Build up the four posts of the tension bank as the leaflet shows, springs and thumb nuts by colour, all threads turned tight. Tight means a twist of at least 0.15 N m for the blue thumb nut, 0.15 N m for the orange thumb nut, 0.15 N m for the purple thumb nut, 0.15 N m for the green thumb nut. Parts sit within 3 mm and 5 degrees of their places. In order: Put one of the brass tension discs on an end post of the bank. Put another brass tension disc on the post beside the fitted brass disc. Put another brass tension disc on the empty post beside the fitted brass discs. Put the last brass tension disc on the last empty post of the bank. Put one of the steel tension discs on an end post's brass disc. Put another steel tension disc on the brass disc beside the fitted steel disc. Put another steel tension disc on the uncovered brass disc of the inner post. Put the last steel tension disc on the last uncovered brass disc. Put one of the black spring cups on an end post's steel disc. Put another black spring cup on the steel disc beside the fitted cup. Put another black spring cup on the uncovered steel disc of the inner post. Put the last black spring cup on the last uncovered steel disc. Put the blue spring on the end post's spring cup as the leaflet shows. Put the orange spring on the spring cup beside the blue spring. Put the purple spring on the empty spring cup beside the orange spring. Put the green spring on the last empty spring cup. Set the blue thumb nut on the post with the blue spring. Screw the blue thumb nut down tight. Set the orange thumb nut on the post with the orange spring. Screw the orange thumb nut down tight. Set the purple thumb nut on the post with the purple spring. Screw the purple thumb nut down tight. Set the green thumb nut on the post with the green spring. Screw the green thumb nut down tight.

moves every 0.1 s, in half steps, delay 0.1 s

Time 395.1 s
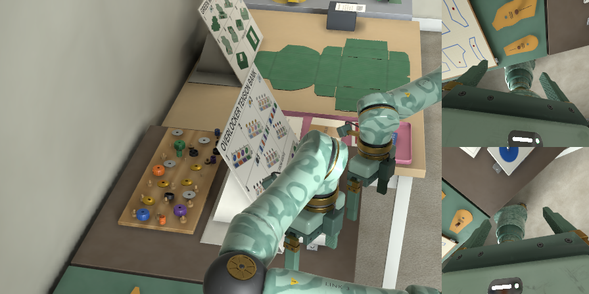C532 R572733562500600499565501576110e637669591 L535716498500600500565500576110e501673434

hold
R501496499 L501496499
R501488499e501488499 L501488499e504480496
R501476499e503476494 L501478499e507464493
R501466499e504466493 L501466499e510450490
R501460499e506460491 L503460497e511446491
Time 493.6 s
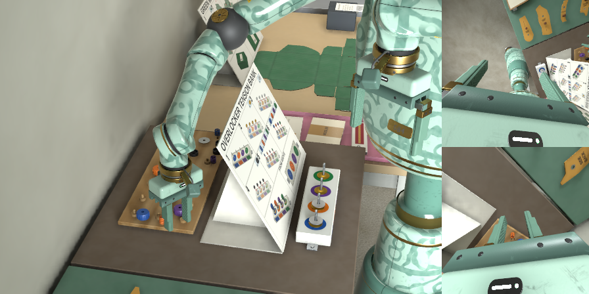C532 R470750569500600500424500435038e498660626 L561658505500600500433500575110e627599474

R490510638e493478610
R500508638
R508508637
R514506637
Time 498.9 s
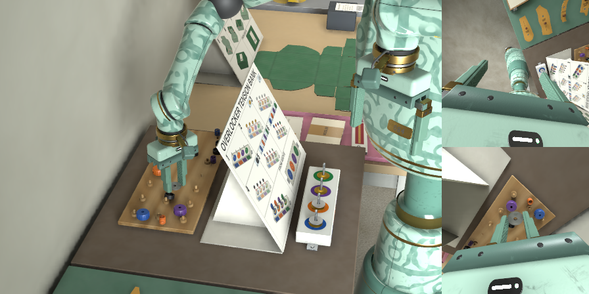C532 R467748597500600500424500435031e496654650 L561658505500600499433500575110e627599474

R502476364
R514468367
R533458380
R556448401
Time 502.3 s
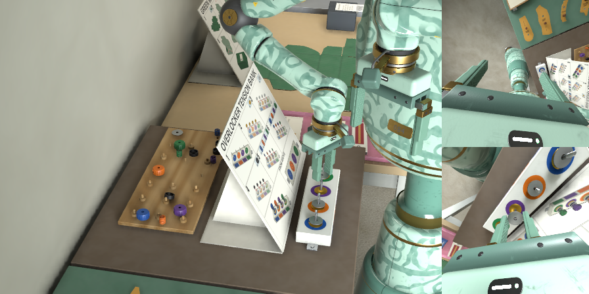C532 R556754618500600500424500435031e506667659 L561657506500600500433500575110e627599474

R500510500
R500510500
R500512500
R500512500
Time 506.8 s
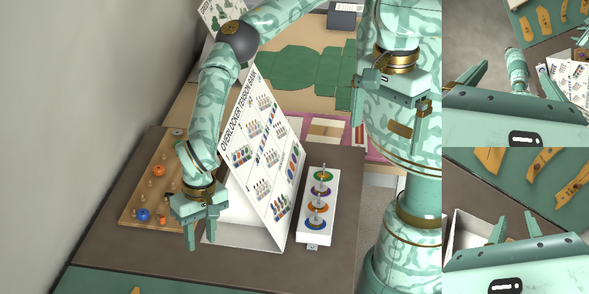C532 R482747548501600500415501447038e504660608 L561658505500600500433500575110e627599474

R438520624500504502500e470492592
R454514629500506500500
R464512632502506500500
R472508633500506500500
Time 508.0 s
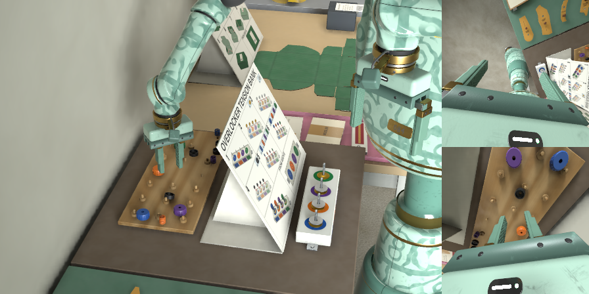C532 R463754634500600499410500456038e502650671 L561657506500600500433500575110e627599474

R500504636
R500504634500504498500
R500506634500504498500
R500508634500504500500
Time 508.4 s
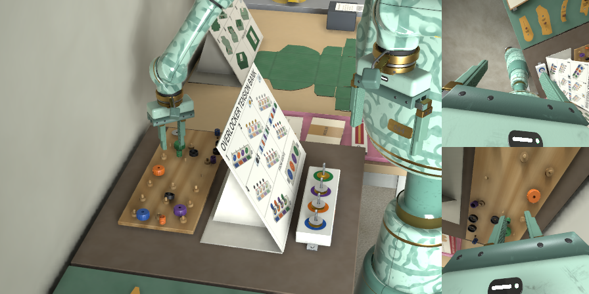C532 R462755662500600500409500459038e507646680 L561657506500600500433500575110e627599474

R502510634
R502514626500502500500
R503518612500502500500
R503522580500502500500
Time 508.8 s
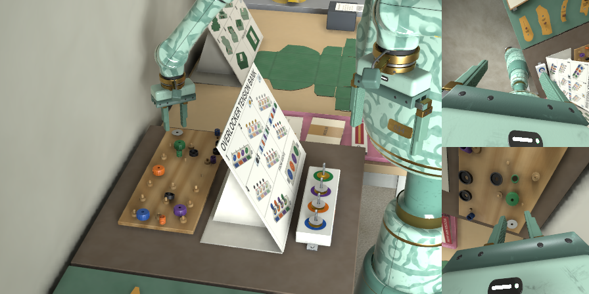C532 R462757686500600500408500461038e510647684 L561657506500600500433500575110e627599474

R501522548
R501514520
R502506506
hold
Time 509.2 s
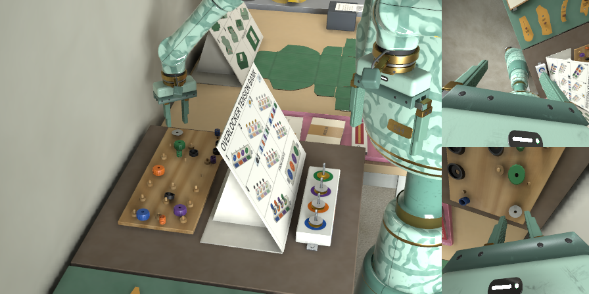C532 R463761695500600500408500462038e511654682 L561657505500600500433500575110e627599474

hold
R500498500
Re494492502 L500506500e500506500
Re492490507 L500516500e500516500
Re495492514 L500524500e500524498
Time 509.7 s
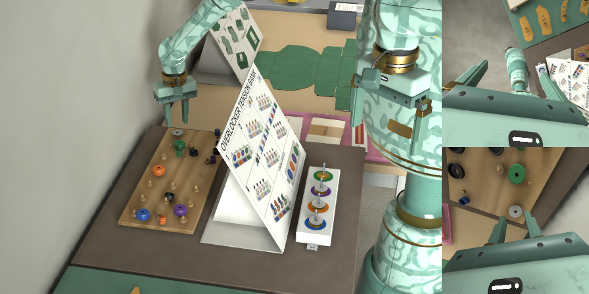C532 R463761695500600500408500462038e511654682 L561658506500600499433500575110e627599474

Re499496514 L502526500e500526498
R500498500e499498512 L502522500e500522498
Re500500508 L502514500e500516500
hold
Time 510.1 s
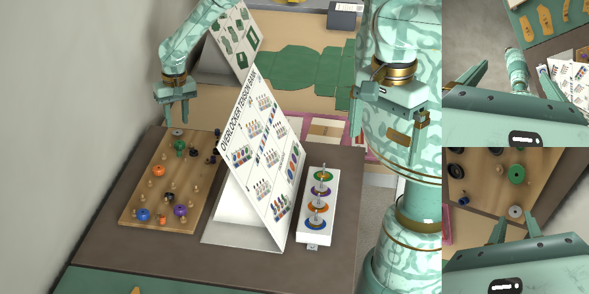C532 R463761695500600500408500462038e510653685 L561664505500600499433500575110e627605474

hold
hold
hold
hold
R500520500
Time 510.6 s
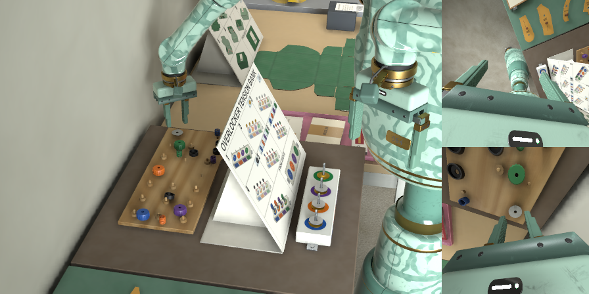C532 R463761695500600500408500462038e510653685 L561664506500600499433500575110e627605474

R500540500
R502542498
R502528500
hold
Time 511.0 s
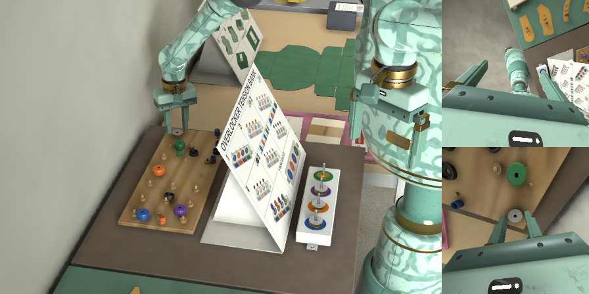C532 R463767695500600500408500462038e511660682 L561664506500600500433500575110e627605474

R502504500
hold
R500500500
R500498500500500500484
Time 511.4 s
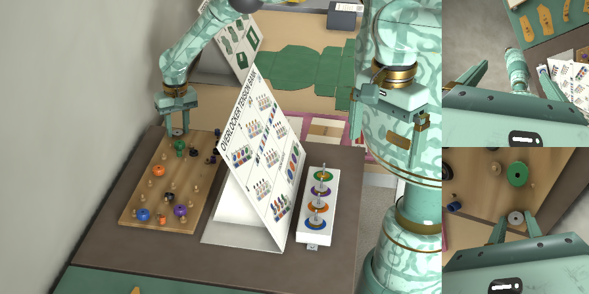C532 R463769695500600500408500462038e511662681 L561664505500600499433500575110e627605474

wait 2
R500500500
R500498500
R500486500
R500470502
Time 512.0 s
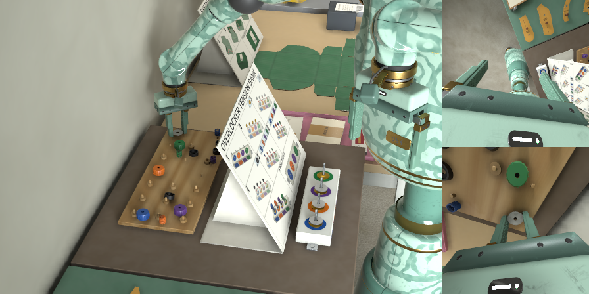C532 R463769695500600500408500462031e511662681 L561664505500600499433500575110e627605474

R500462500
R500464500
R502478500
hold
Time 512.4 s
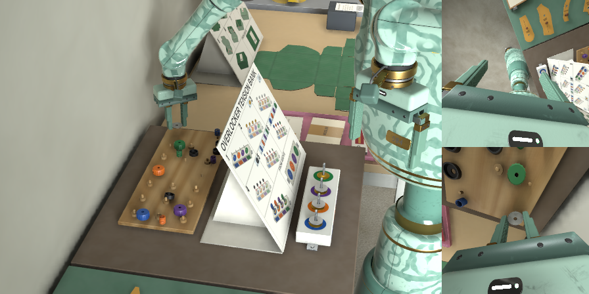C532 R463762695500600500408500462031e511654685 L561664506500600499433500575110e627605474

hold
hold
R500500500 L500496500
Re499502490 L502488500e500488500
R500500500e499504486 L502478500e502478502
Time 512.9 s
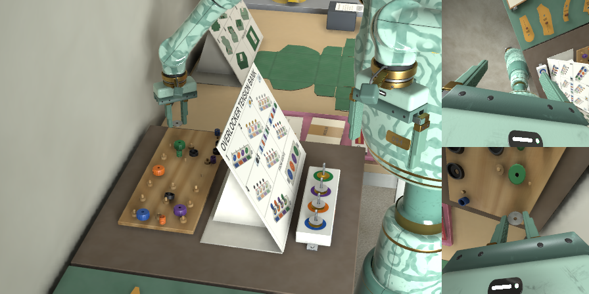C532 R463761695500600500408500462031e511653685 L561664505500600499433500575110e627605474

Re501504482 L500472500e502470502
R502502500502500500500e501506484 L500474500e500474502
R500498500e501502488 L500478500e500478502
Re500502492
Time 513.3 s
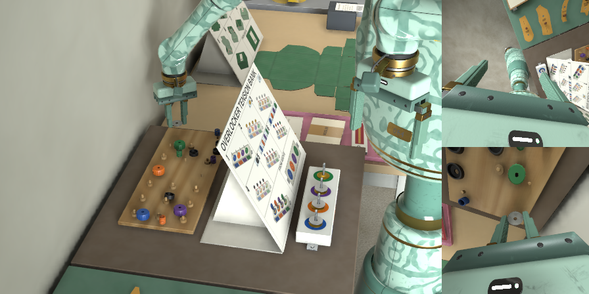C532 R463761695500600500408500462031e511654681 L561658506500600499433500575110e627599475

hold
hold
hold
hold
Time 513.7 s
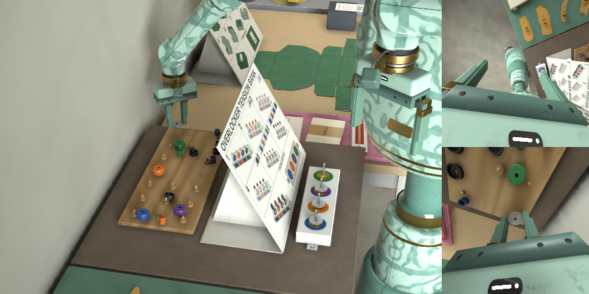C532 R463762695500600501408500462031e511654681 L561657505500600500433500575110e627599475

R501482484500496500500
R502466464500492500500
R502452432498486500500
R506446404498480500500
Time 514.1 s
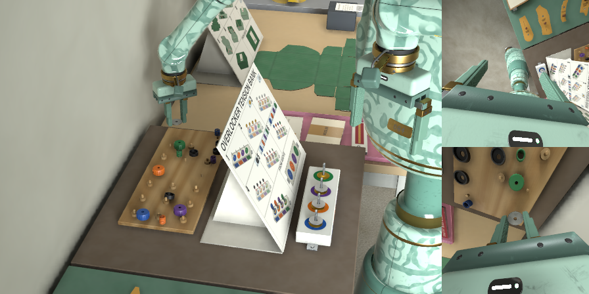C532 R463757690500600501409500458031e510649683 L561657506500600499433500575110e627598475

R507440384500474500500
R508440376500470500500
R506440374498466498500
R506442374498464498500
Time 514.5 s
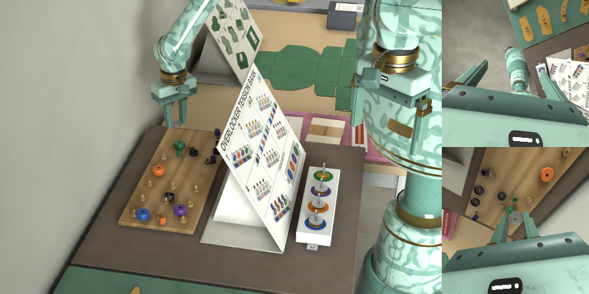C532 R464743663500600500421500439031e509637686 L561657505500600499433500575110e627598475

R506440374500462500500
R508440374500460500500
R508440374498460500500
R508442374498458498500
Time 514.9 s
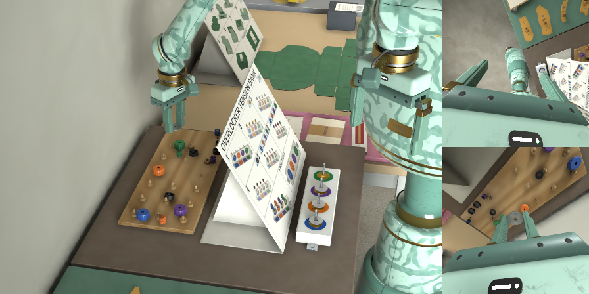C532 R466732640500600501439500421031e507637684 L561657505500600499433500575110e627598475

R510442374500456498500
R510444374500454500500
R510444374500452500500e466514434
R512446374500452500500e465510424
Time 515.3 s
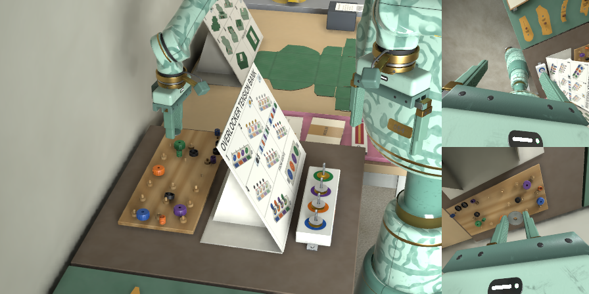C532 R468719610500600500471500404031e500641671 L561657505500600499433500575110e627598475

R514446373500450500500
R518448373500450500500
R522452373500450500500
R528454375498450500500
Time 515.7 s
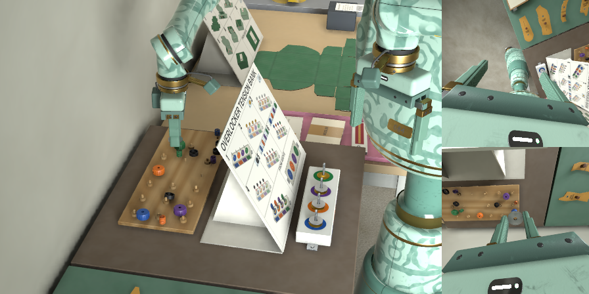C532 R471708584500600501507501400031e493643651 L561657505500600499433500575110e627598475

R541458380498450500500
R559464391500450500500
R587476417500450500500
R612488445498450500500
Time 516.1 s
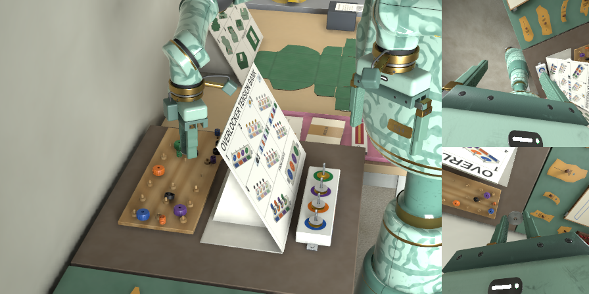C532 R483701561500600500543501410031e492643633 L561657505500600499433500575110e627598475

R625504486498450500500 L502498502
R627520522500450498500
R617538553500452498500
R604550574500452498500
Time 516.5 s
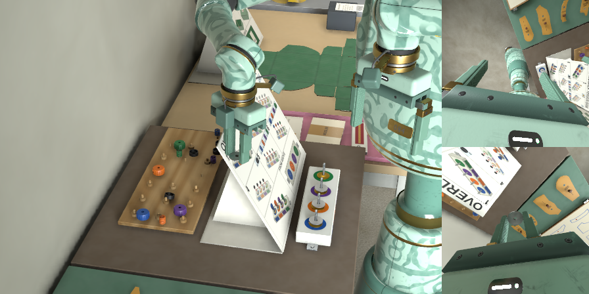C532 R506703561499600499569500428031e492645632 L561657505500600500433500575110e627598475

R593556588502452498500
R586560595502454498500
R578562599500456498500
R574564603500456498500
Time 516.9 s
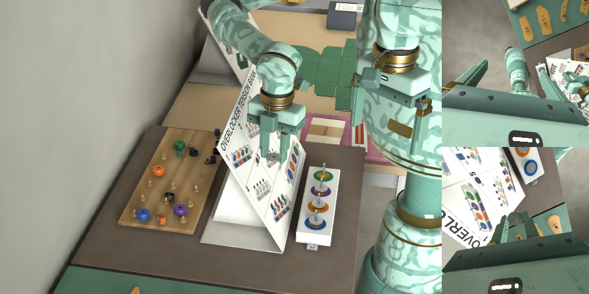C532 R525715579499600500589501455031e495653643 L561657505500600500433500575110e627598475

R570564602500458498500
R568566602500460498500
R566566602500462500500
R564564604500464500500
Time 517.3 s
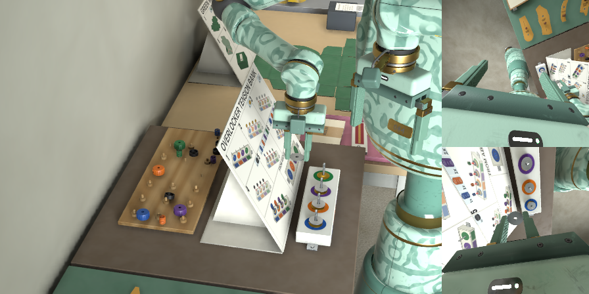C532 R539729601500600499599500484031e501659659 L561657505500600500433500575110e627598475

R562564604500468500500
R560564604500470500500
R556562598500472500500
R549558587500478500500
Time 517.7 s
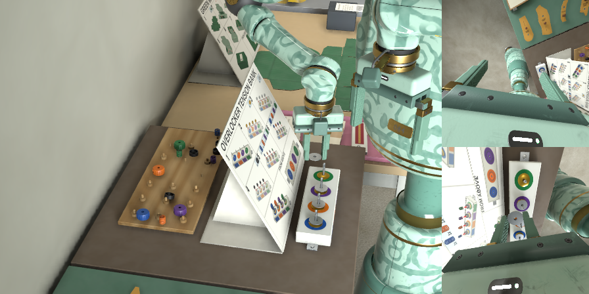C532 R552743622500600500600500508031e509661673 L561657505500600500433500575110e627598475

R536548564500484500500
R522536539500490500500
R509520517
hold
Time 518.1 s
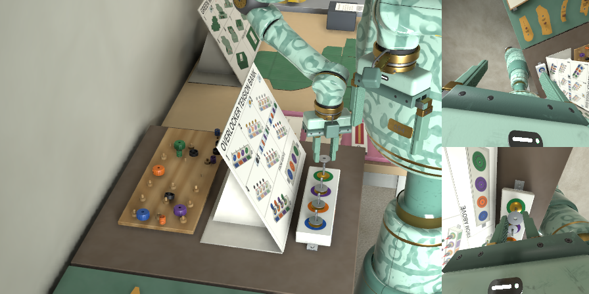C532 R559753634500600500598500518031e514662678 L561657506500600500433500575110e627598475

R500500500
hold
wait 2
R502500496
R502504496
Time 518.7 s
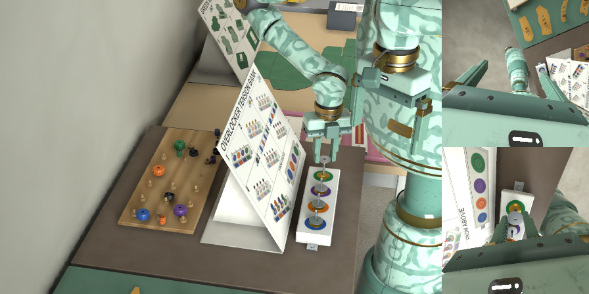C532 R559753634500600500598500518031e514662678 L561657505500600499433500575110e627598475

R500508498
R500510500
R500510500
R502508502
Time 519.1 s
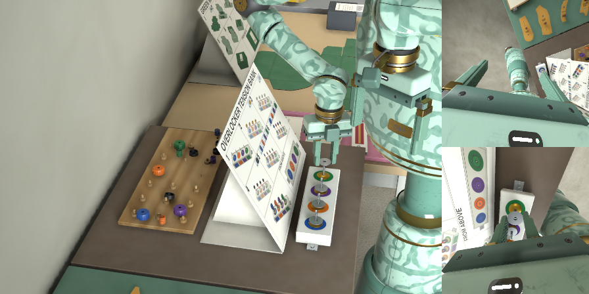C532 R559755634500600500598500518031e514664677 L561657505500600499433500575110e627598475

R500508502
R500510500
R500510500
R502510500
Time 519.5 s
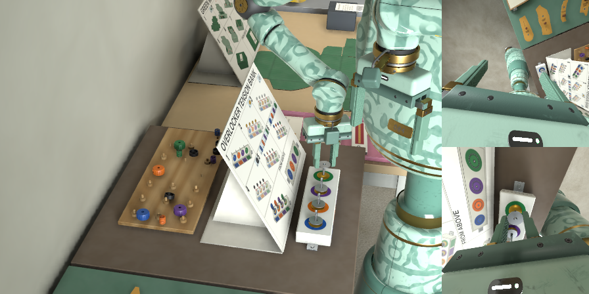C532 R559757634500600500598500518031e514665677 L561657505500600499433500575110e627598475

R502510500
R500510500
R500510500
R500510500
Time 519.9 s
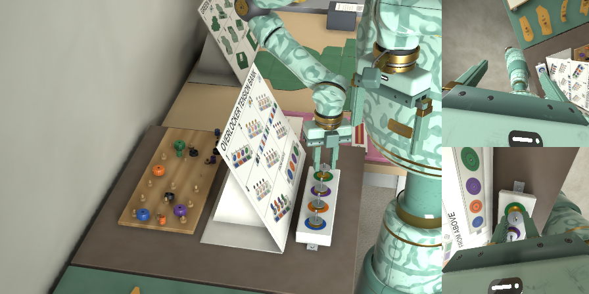C532 R559759634500600500598500518031e515666676 L561657505500600499433500575110e627598475

R500510500
R500510500
R502510500
R502510500
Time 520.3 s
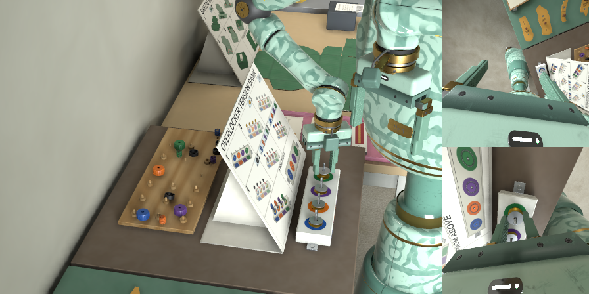C532 R559761634500600500598500518031e515667676 L561657505500600499433500575110e627598475

R500508500
R500506500
hold
hold
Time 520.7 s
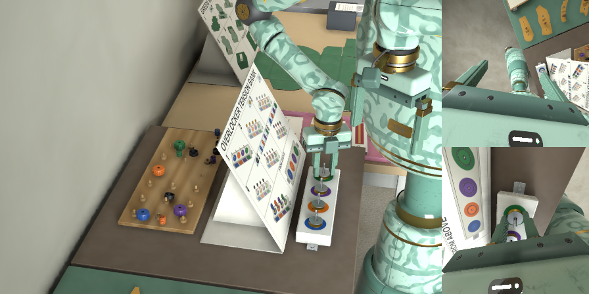C532 R559763634500600500598500518031e515668675 L561657505500600499433500575110e627598475

hold
R500498500500498500510
R500498500500498500507
R500500502500500500500
hold
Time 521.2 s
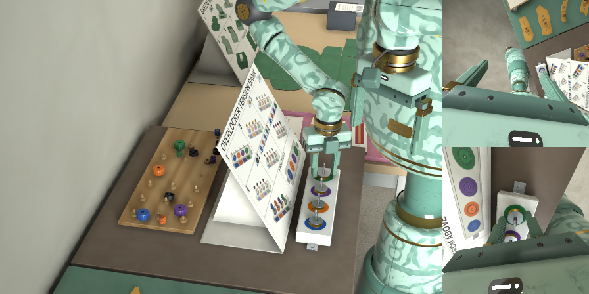C532 R559763634500600500598500519038e515668675 L561657505500600499433500575110e627598475

R500488500
R500466500
R497446490500504500500
R490438469500512500500
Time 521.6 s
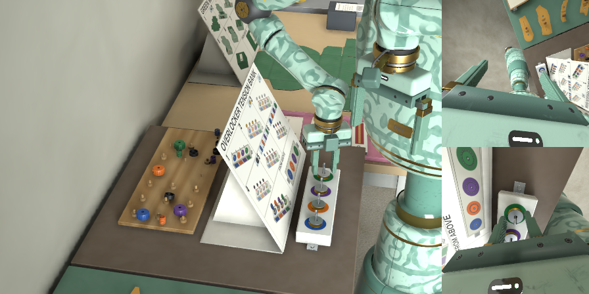C532 R559758634500600500598500518038e514665677 L561657505500600499433500575110e627598475

R478442441500524500500
R463448410500534500500
R455454387500542500500e472516436
R449460379500548500500
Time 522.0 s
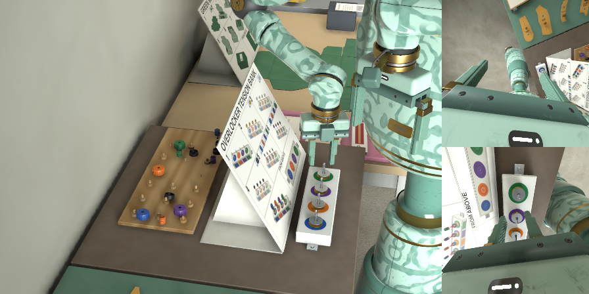C532 R554748623500600500600500503038e512664674 L561657506500600499433500575110e627598475

R445466378500554500500
R445470380500558500500
R445474380500562500500
R443476380500566502500
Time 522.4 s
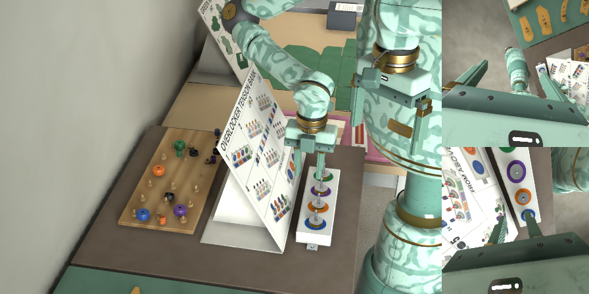C532 R543740598500600500594500465038e506668657 L561657505500600499433500575110e627598475

R437480382500570502500
R433484384500572500500
R427490387500572500500
R420496393498574502500
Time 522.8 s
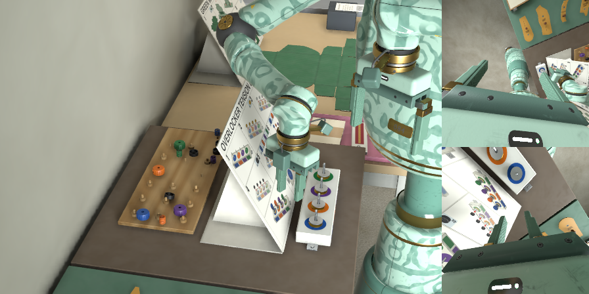C532 R530736573500600500565500424038e504669639 L561657505500600499433500575110e627598475

R410504402498576502500
R399516416498578502500
R388526437500578502500
R378536463500578502500
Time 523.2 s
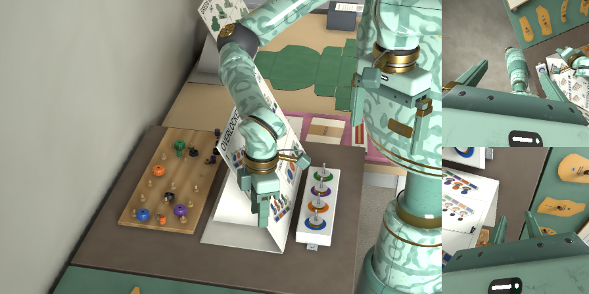C532 R509738550501600500509500400038e505669619 L561657505500600499433500575110e627598475

R374542494498576502500
R374542524498576504500
R384538559500574504500
R402532588500572504500
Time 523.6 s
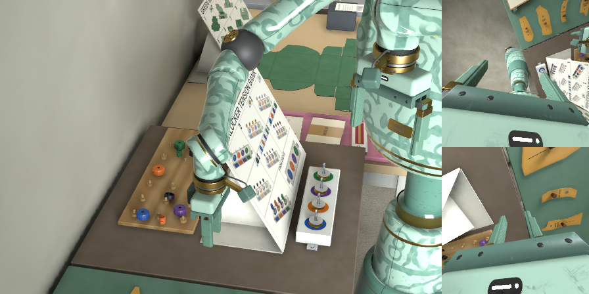C532 R487745548501600500461501408038e507669615 L561657505500600499433500575110e627598475

R423528614500570504500
R442522627500568502500
R458516632500566502500
R468514632500562500500
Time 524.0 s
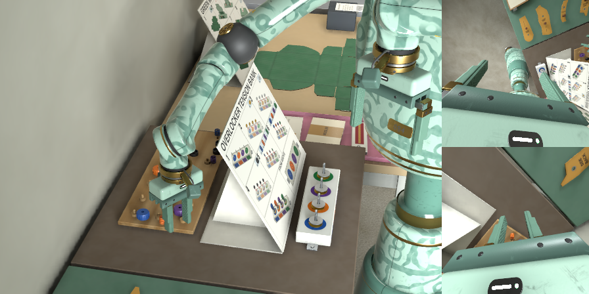C532 R470751569500600500421500439038e504669628 L561657505500600500433500575110e627598475

R474516633500558500500
R478520633500554500500
R482522629500546500500
R487528621500540500500
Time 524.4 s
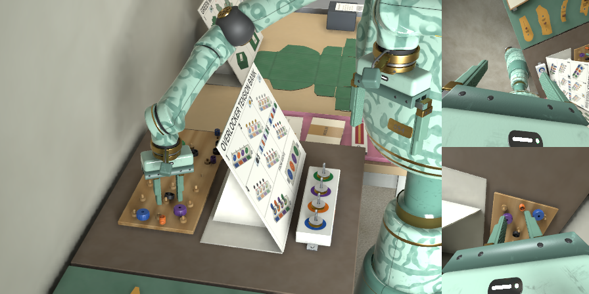C532 R464754597500600499402500478038e503667649 L561657505500600500433500575110e627598475

R492532594500530500500
R496534560500520500500
R498526528502510500500
R499512510502504500500
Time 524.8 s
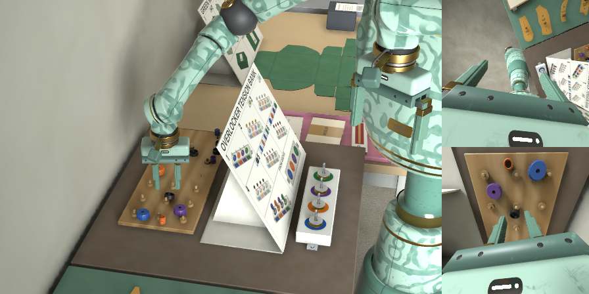C532 R462761617500600499400500501038e506667659 L561657506500600500433500575110e627598475

hold
hold
hold
R504504498484522503493
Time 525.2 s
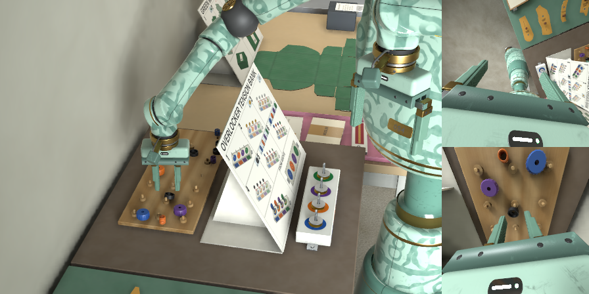C532 R461762618500600500400500503038e506668659 L561657505500600500433500575110e627598475

R506508498467546508500
R508510502459558512500e520488561
R508510502459554510500
R506510500474534506500
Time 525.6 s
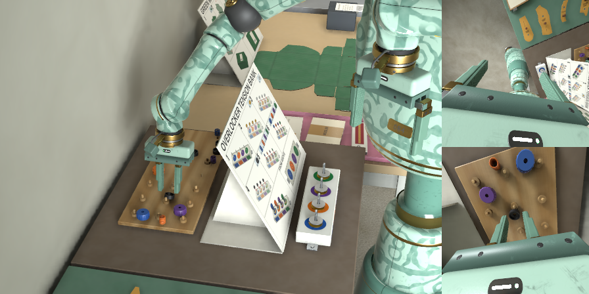C532 R462764618493598483404498529031e509666667 L561657505500600500433500575110e627598475

R500512496
R498512494
R498512496
R500508498500500500500
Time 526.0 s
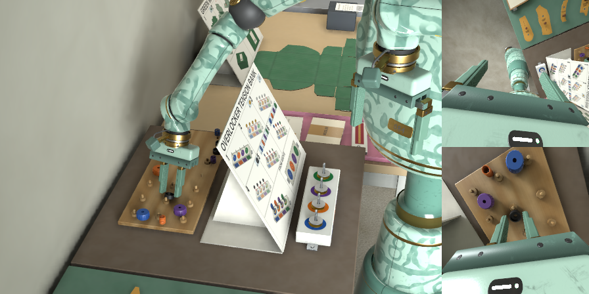C532 R462766618487595473410499543031e511667669 L561657505500600500433500575110e627598475

hold
hold
hold
R500498500500500500484
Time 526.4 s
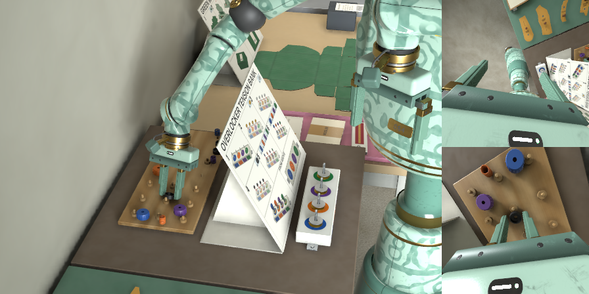C532 R462767617487595473410499543031e511668668 L561657505500600499433500575110e627598475

hold
hold
hold
R502496502
R504480504
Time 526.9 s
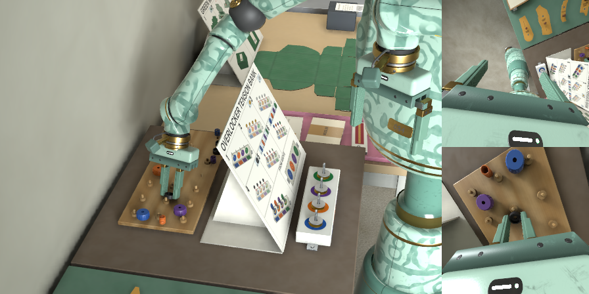C532 R462767617487595473410499543024e511668668 L561657505500600499433500575110e627598475

R506458506
R505434488500502498500
R502418462500506496500
R502408432502508496500
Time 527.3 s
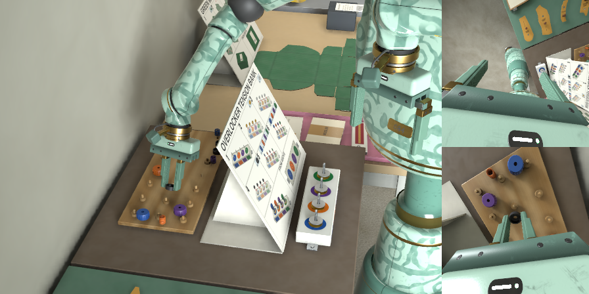C532 R463757616487596474410500544024e509661674 L561657506500600499433500575110e627598475

R503406414504510496500
R506408406504510494500
R510410402504512494500
R512412401504512494500
